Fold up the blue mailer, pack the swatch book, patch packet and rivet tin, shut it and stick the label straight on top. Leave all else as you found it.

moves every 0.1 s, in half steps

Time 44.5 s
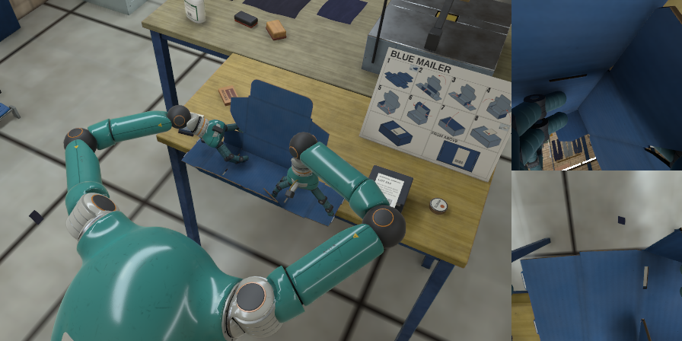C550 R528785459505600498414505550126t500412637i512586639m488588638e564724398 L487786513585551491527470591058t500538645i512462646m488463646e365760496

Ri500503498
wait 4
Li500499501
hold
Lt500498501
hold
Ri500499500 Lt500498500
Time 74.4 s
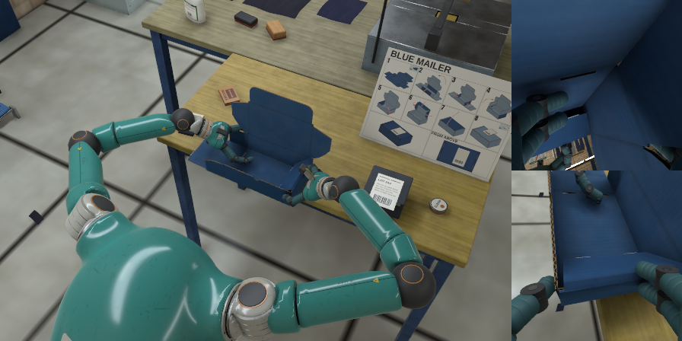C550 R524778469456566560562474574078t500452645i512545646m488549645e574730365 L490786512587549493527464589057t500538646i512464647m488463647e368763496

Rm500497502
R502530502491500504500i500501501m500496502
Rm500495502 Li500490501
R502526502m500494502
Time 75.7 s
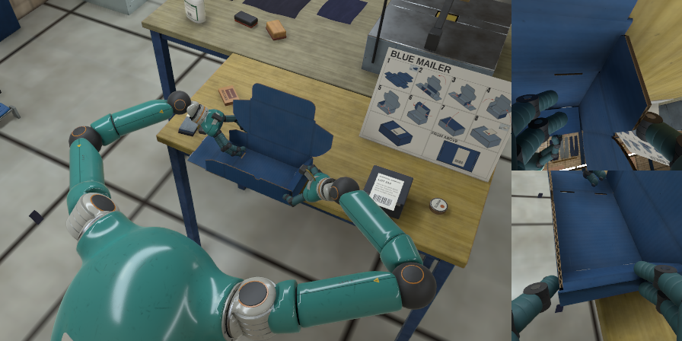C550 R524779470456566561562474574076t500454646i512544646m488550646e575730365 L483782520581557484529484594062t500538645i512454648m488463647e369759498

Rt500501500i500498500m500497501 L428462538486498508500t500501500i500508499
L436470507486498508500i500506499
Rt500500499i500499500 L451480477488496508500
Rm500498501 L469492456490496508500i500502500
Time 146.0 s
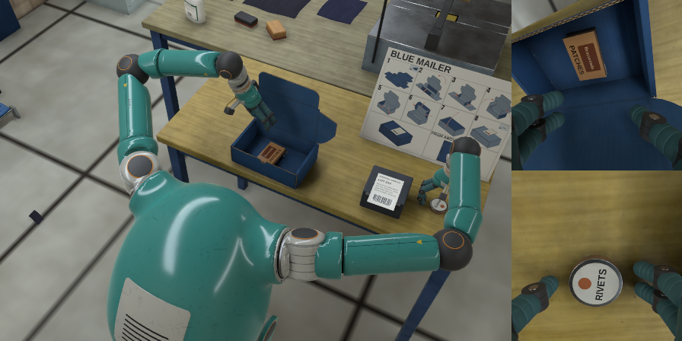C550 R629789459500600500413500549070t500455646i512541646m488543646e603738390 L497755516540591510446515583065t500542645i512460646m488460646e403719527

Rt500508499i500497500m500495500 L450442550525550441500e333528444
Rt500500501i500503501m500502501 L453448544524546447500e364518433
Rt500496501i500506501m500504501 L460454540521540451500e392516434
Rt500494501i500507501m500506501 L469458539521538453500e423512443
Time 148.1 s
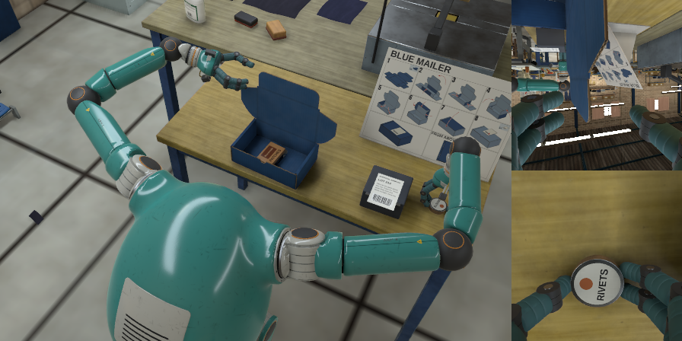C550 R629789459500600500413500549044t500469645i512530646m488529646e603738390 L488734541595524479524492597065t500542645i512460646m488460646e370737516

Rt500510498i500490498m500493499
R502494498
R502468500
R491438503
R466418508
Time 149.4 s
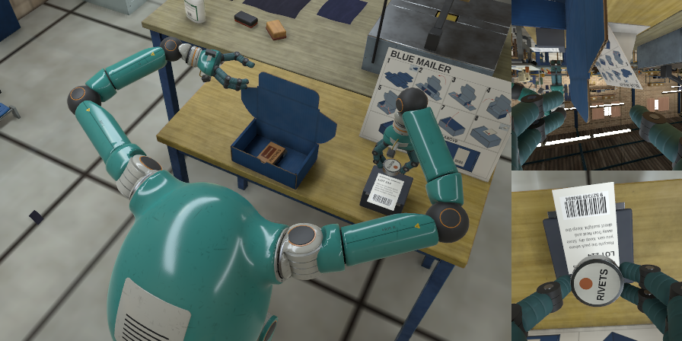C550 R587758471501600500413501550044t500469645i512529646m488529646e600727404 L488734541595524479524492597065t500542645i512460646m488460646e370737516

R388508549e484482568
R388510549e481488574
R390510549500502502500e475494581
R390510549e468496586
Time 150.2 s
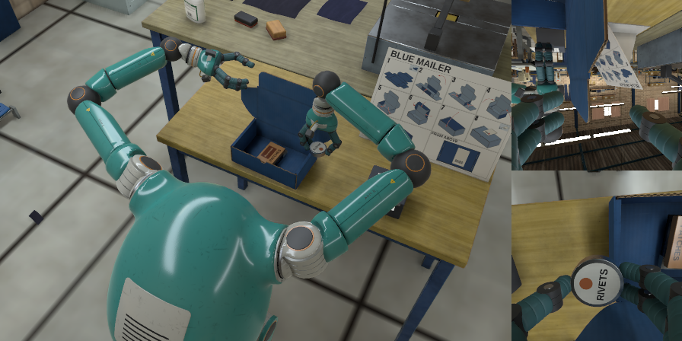C550 R538763493500600500414500551044t500469645i512529646m488529646e586724441 L488734541595524479524492597065t500542645i512460646m488460646e370737516

R390510549
R389510551e421496577
R394510548e421492565
R412510539502500500500
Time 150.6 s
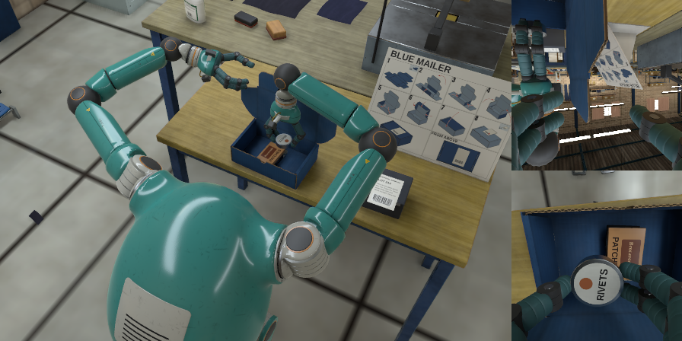C550 R514765505500600499414501551044t500469645i512529646m488529646e568723458 L488734541595524479524492597065t500542645i512460646m488460646e370737516

R440506526
R474504511
R493500503
hold
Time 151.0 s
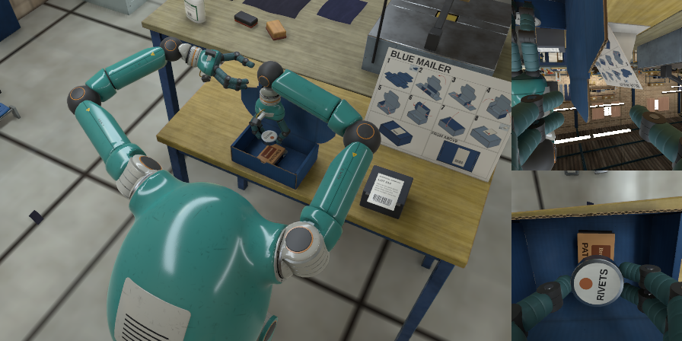C550 R506766508500600500414500552044t500469645i512529646m488529646e562723462 L488734541595524479524492597065t500542645i512460646m488460646e370737516

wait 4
R500500498
hold
hold
R500514500
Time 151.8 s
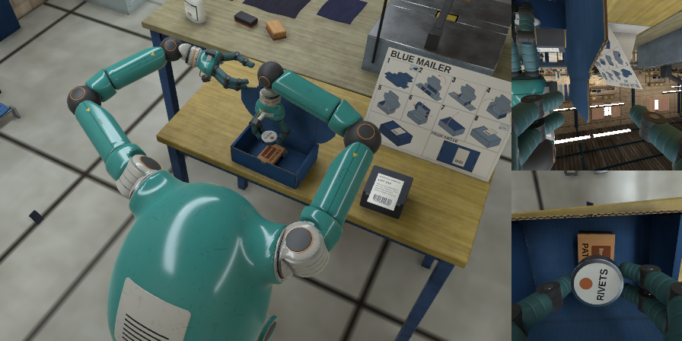C550 R506766508500600500414500552044t500469645i512529646m488529646e562723462 L488734541595524479524492597065t500542645i512460646m488460646e370737516

R500532500
R500552500
R500562500
R498554500
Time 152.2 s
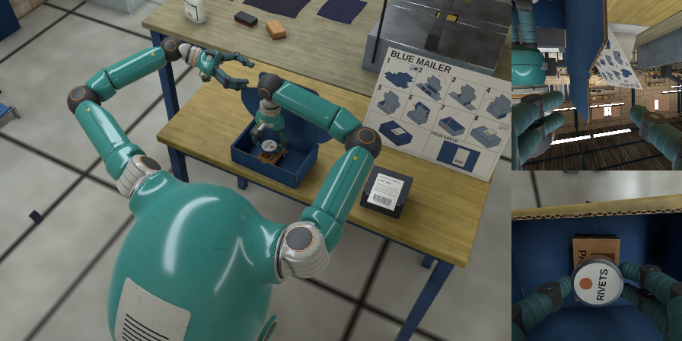C550 R506777508500600500414500552044t500469645i512529646m488529646e563729463 L488734541595524479524492597065t500542645i512460646m488460646e370737516

R498538500
R500524500
R500514500
R500506500
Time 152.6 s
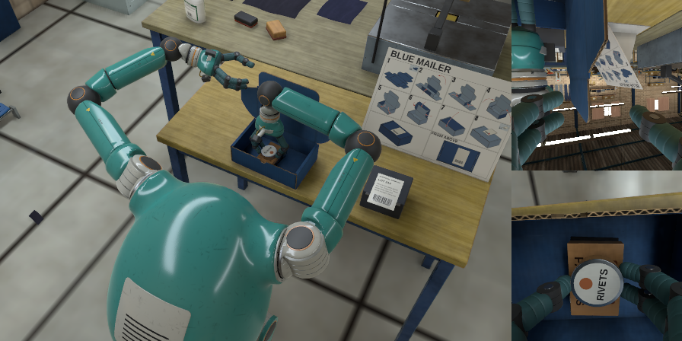C550 R506782508500600500414500552044t500469645i512529646m488529646e564733463 L488734541595524479524492597065t500542645i512460646m488460646e370737516

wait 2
R500498500t500505499i500495499m500497499
R500492500t500499500i500499500m500499500
R500468500t500499500i500502500m500502500e498476498
R502440498500502502500t500498500i500503500m500503500e497460493
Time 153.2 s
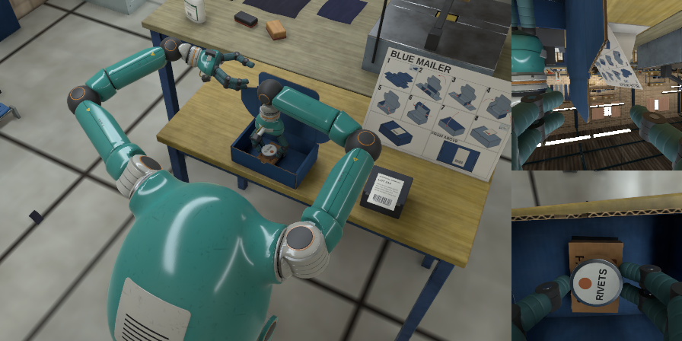C550 R506779508500600500414500552046t500467645i512530646m488530646e564731463 L488734541595524479524492597065t500542645i512460646m488460646e370737516

R512416490499506506500t500497500i500504500m500504500
R527410476499514514500t500495500i500506500m500506500
R558418462499528528500
R589436447497540540500m500504500
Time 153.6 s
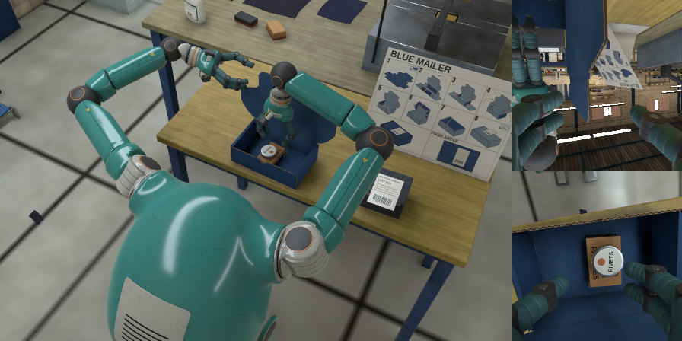C550 R512761503488599501422490561055t500463645i512536646m488535646e572724455 L488734541595524479524492597065t500542645i512460646m488460646e370737516

R602444441496546546500i500502500e612516384
R600444439495548548500e601514366
R600444441495548548500e584516359
R602446453495550550500e564518361
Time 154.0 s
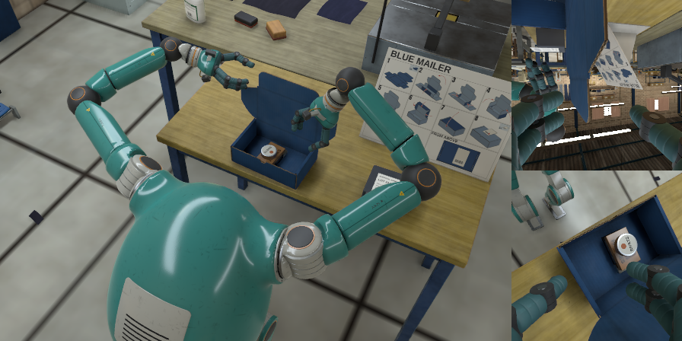C550 R531750491459591507451471582058t500462645i512537646m488537646e594728427 L488734541595524479524492597065t500542645i512460646m488460646e370737516

R604452486494554554500e541516385
R601458524496558558500
R586470566496556556500
R568482596497550550500
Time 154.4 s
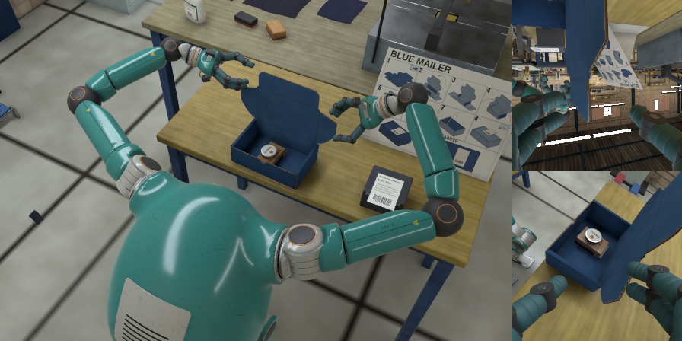C550 R554738494431565531509464593058t500462645i512537646m488537646e601732409 L488734541595524479524492597065t500542645i512460646m488460646e370737516

R560490608496548546500
R557490610496548546500e496524534
R555490610498548546500e494518535
R552490607498548544500
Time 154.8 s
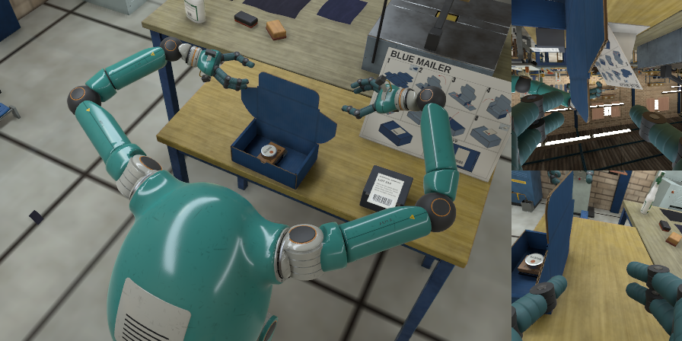C550 R567735518427540556551478583058t500462645i512537646m488537646e600738416 L488734541595524479524492597065t500542645i512460646m488460646e370737516

R544492593500540536500
R534494573499532528500e490532533
R517496542499518516500
hold
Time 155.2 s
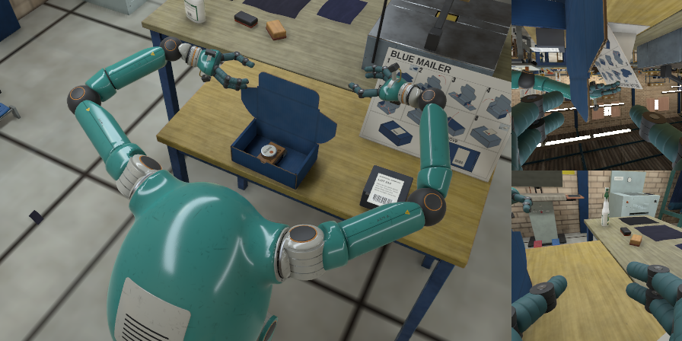C550 R574733534434525571572492569058t500462645i512537646m488537646e598743424 L488734541595524479524492597065t500542645i512460646m488460646e370737516

R500500500500502500500
R498500500
hold
hold
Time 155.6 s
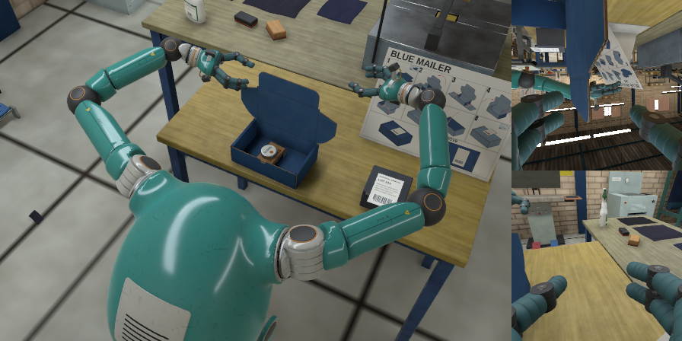C550 R575733534435525572573493568058t500462645i512537646m488537646e598743423 L488734541595524479524492597065t500542645i512460646m488460646e370737516

hold
hold
R498498500
hold
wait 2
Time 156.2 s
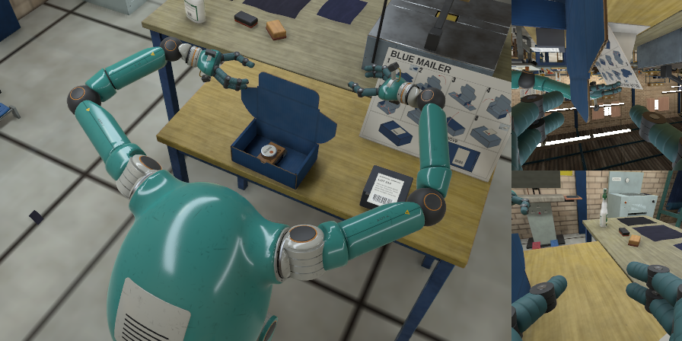C550 R574733534435525572573492568058t500462645i512537646m488537646e598743423 L488734541595524479524492597065t500542645i512460646m488460646e370737516

B496501500
B485505498
B471510497
B459514495
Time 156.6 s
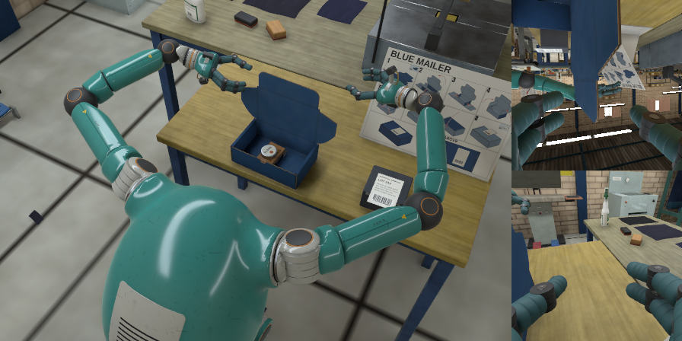C550 R572734531435525572573493568058t500462645i512537646m488537646e593743418 L486735538594525478524493597065t500542645i512460646m488460646e366737512

B450517494
B447518494
B449517495
B456514495
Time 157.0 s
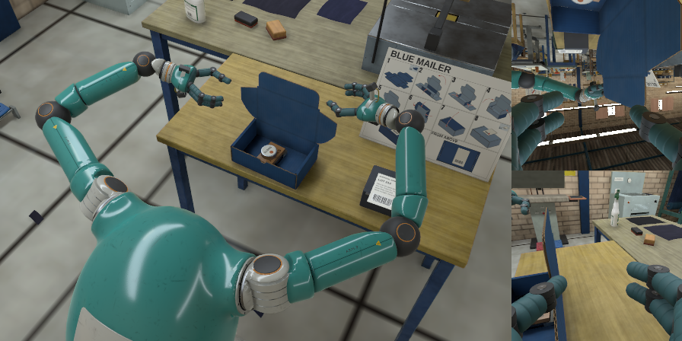C550 R554733511437525573574492567058t500462645i512537646m488537646e576743400 L468734520594524477526492596065t500542645i512460646m488460646e350737498

B468511496
B482506498
hold
hold
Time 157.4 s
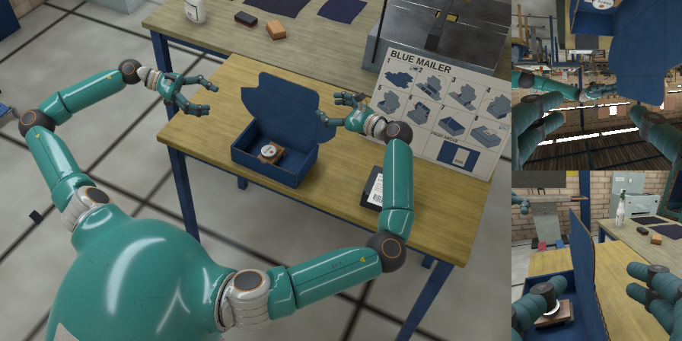C550 R547733504437525574575492566058t500462645i512537646m488537646e568743393 L461734513594524476527492596065t500542645i512460646m488460646e343737492

hold
hold
hold
hold
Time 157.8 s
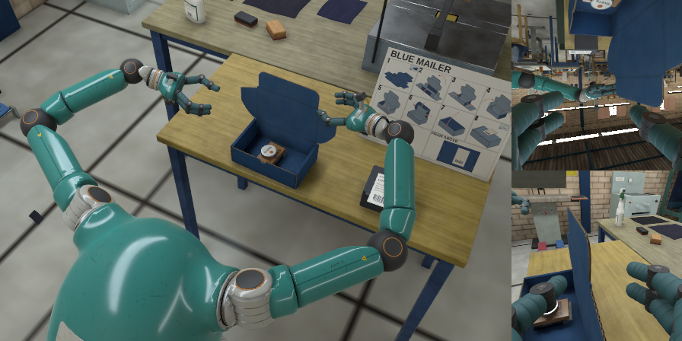C550 R548733504437525574575492566058t500462645i512537646m488537646e569743393 L462734514594524476527492596065t500542645i512460646m488460646e344737492

hold
Rt500503500i500497500m500497500 L521500520t500497500i500503500m500503500
Rt500511500i500489500m500489500 L541500542500498500500t500488500i500512500m500512500
R504502501t500506500i500496500m500496500 L560500562t500488500i500512500m500512500
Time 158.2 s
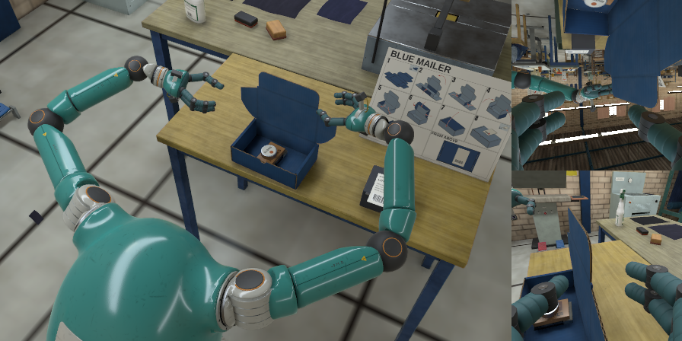C550 R548733504437525574575492566052t500465645i512534646m488534646e569743393 L467734518594524476526492596058t500538646i512463647m488463647e349740496

R504502499t500502500i500498500 L570500572500496500500t500492500i500507500m500507500
Rt500504500i500495500m500496500 L574500574t500493498i500505499m500505499
R502500498i500495500 L574500574t500497500i500503500m500503500
R504502499 L564500564500496500500t500494499i500504499m500504499
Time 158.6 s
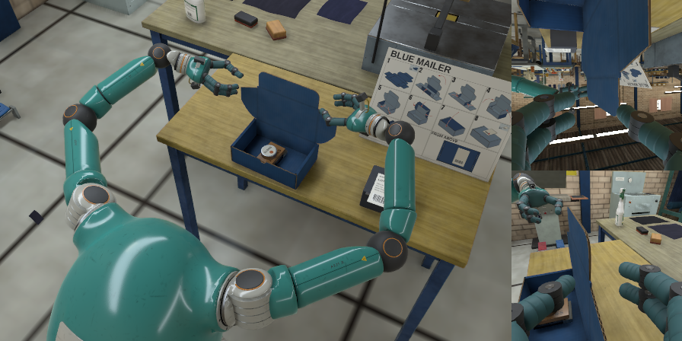C550 R549733504437525574575492566043t500470645i512530646m488530646e569743393 L480734532594524477525492596040t500528645i512471646m488471646e371745505

Rt500504500i500497500 L548500549t500487497i500510498m500510498
Rt500512497i500491498m500492498 L526500527t500498500i500502500m500502500
Rt500502500i500498500m500498500 Lt500504501i500499501m500499501
Rt500497501i500501501m500500501
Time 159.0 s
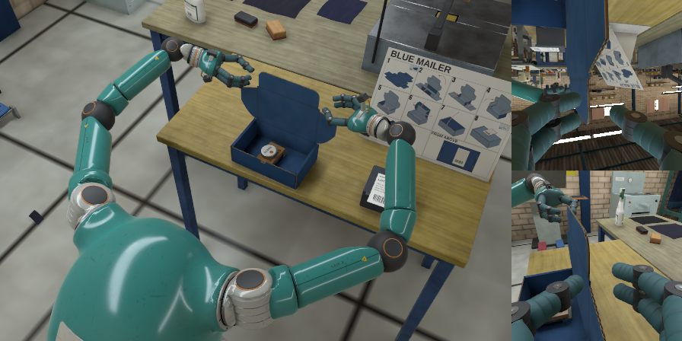C550 R549733504437525574575492566026t500479644i512522646m488523645e569743393 L489734540595524478524492597030t500523644i512476646m488476646e380745507

Ri500504501 Lt500504501
Rm500502501
hold
L500500502
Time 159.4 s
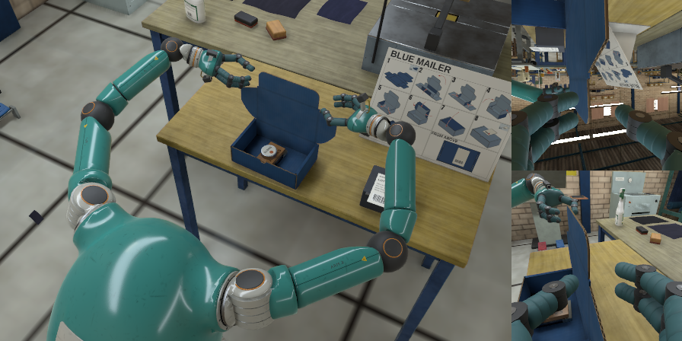C550 R549733504437525574575492566035t500473646i512526647m488526647e569743393 L489734541595524479524492597036t500527645i512474646m488474646e380745507

R502500500 L502500502
hold
hold
hold
R489500506t500501500i500499500m500499500 L509500494t500495500i500505500m500505500
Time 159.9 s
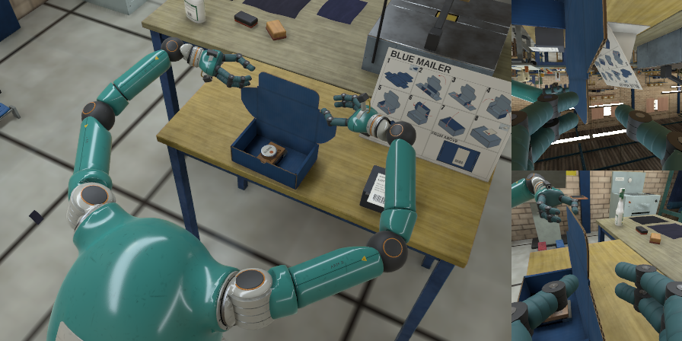C550 R549733504437525574575492566036t500473646i512526647m488526647e569743393 L489734541595524479524492597036t500527645i512474646m488474646e380745507

R477500512502500500500t500507498i500495499m500494499 L521500485
R468500519t500504500i500497500m500496500 L530500481t500498500i500502500m500502500
R464500520t500506499i500496499m500495499 L534500480t500491497i500507498m500507498
R462500522t500513496i500490497m500490497 L539500476t500497499i500502499m500502499
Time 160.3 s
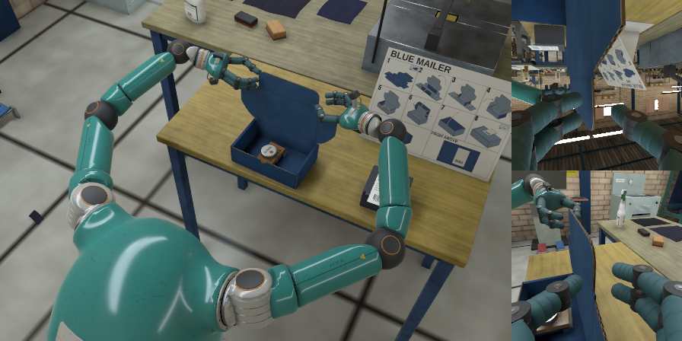C550 R543733508437524574575492566027t500478645i512523646m488522646e568744395 L495734537595524479524492597026t500522645i512479646m488479646e383745508

R464500522t500501500i500499500m500498500 L538500478t500493498i500506499m500506499
R468500519t500496501i500501501m500502501 L530500481t500504502i500498501m500498501
R477500514 L521500485
R489500506 L511500494
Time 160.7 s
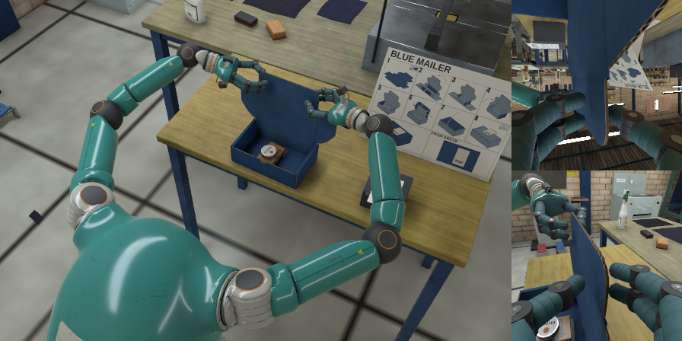C550 R537733512437524574575492566024t500479645i512521646m488520646e566744399 L502734533595524479524492597023t500520645i512481646m488481646e386744508

Rt500499501
hold
L500500500
Rt500504500i500497500m500496500 Lt500495500i500503501m500503501
Rt500505500i500496500m500495500 Li500504501m500504501
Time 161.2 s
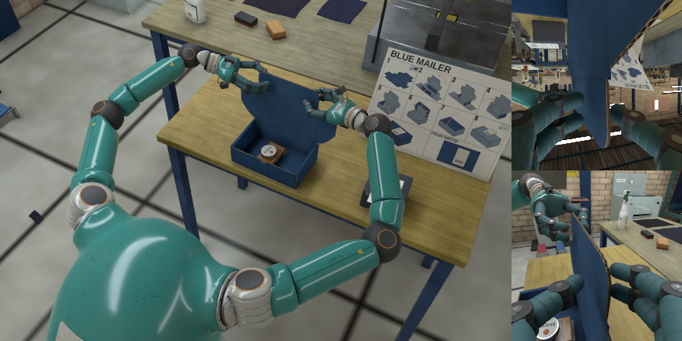C550 R536733512437524574575492566023t500480646i512520646m488519647e566744399 L503734533595524479524492597023t500520646i512480647m488480647e387744508

Rt500505500i500496500 Lt500494500i500505500m500505500
Rt500505500i500496500m500495500 Lt500495500i500506500m500506500
Rt500505500i500496500m500495500 Lt500495500i500506500m500506500
Rt500505500i500496500m500495500 Lt500495500i500506500m500506500
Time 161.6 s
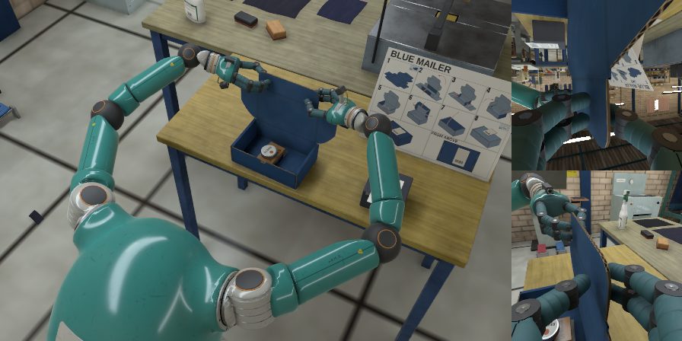C550 R536733512437524574575492566013t500485646i512516646m488514647e566744399 L503734533595524479524492597011t500514646i512486647m488486647e387744508

Rt500505500i500496500m500495500 Lt500495500i500506500m500506500
Rt500505500i500496500m500495500 Lt500495500i500506500m500506500
Rt500505500i500496500m500495500 Lt500495500i500506500m500506500
Rt500505500i500496500m500500499 Lt500496498i500504498m500504498
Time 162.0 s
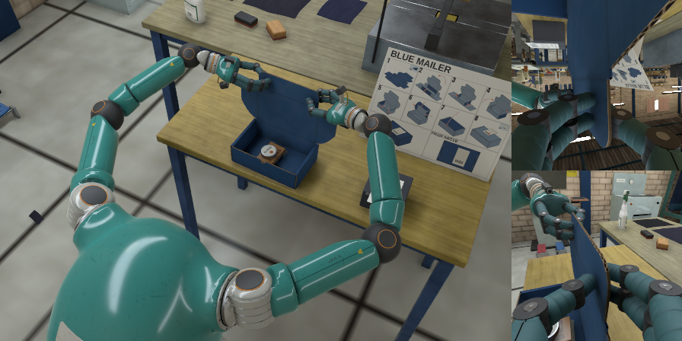C550 R536733512437524574575492566002t500492646i512511646m488510647e566744399 L502734533595524479524492597001t500510646i512491648m488491648e387744508

Ri500496500m500501499 Lt500488494i500510495m500510495
Rt500504498i500498499m500495498 Lt500480488i500516491m500516491
Rt500512494i500491496m500487496 Lt500478487i500518491m500517491
Rt500519488i500485492m500481492 Lt500478487m500517491
Rt500521487i500483492m500480491 Lm500517492
Rt500521487i500483492
Rt500520488
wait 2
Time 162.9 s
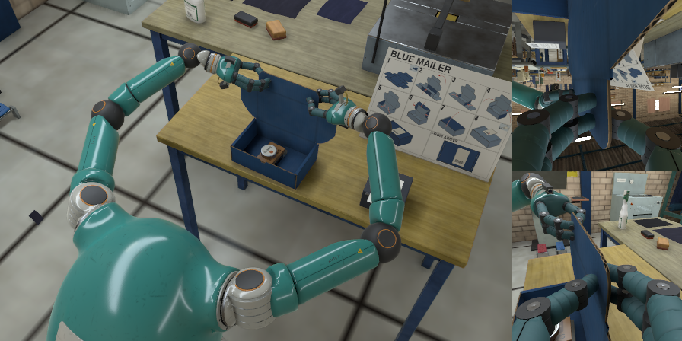C550 R536733512437524574575492566000t500495645i512509646m488509647e566744399 L503734532595524478524492597000t500508645i512493646m488493646e387744508

R497502493519496485500 L494502497522504490500
R494506489540490471500e507526481 L492506490544510480500
R493510482554486459500e507540481 L490512486562514471500
R491514480563482452500e503556484 L491516484573516464500
